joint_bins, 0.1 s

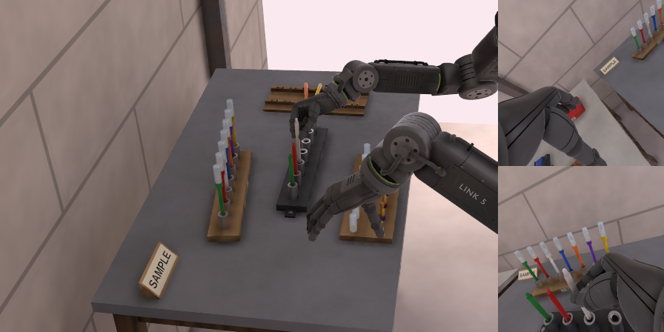R joints 16 36 -21 107 55 -40 56, 551 -126 927, 16 85 -50, 98 -19 -1, 0, tips 12 31 105, 13 48 106, 5 37 56, -8 34 50, -18 34 46. L joints -66 73 94 125 88 -81 18, 363 437 1117, 0 0 -100, -100 0 0, 81, tips 13 10 103, 18 -89 104, 3 -90 105, -11 -90 102, -24 -88 86. Torso joints 725. Base. Camera 217 1435 1929, 23 -80 -56, -97 -22 -9

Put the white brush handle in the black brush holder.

127 127 127 125 129 131 125 1 128 128 128 128 128 128 128 128 128 128 128 128 128 128 128 128 128 128 128 128 128 128 255 128 128 128 128 128 128 128 128 128 128 128 128 128 128 128 128 128 128 128
